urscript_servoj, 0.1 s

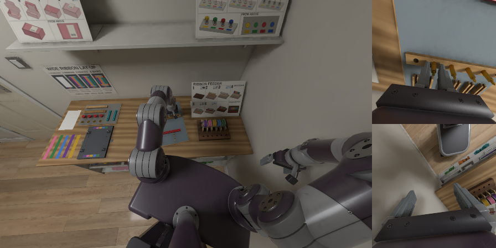R joints 31 -12 45 116 0 30 -31, 276 -318 308, 0 0 -100, 0 100 0, 94. L joints 18 69 27 55 -10 19 25, 536 354 43, 15 11 -98, -55 83 1, 22. Torso joints 855. Base. Head 21 59. Camera 6 25 915, 48 18 -86, 36 -93 0
servoj([0.5434, -0.2045, 0.7856, 2.0287, -0.0007, 0.5320, -0.5427]) # right
rq_move(0) # right
servoj([0.3097, 1.2078, 0.4630, 0.9684, -0.1726, 0.3321, 0.4362]) # left
rq_move(194) # left
set_torso([0.855])
set_base([0.000, 0.000, 0.0000])
set_head([0.3674, 1.0313])

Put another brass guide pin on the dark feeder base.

servoj([0.3093, 1.2081, 0.4626, 0.9682, -0.1725, 0.3336, 0.4363]) # left
rq_move(254) # left
set_base([0.000, 0.000, -0.0002])
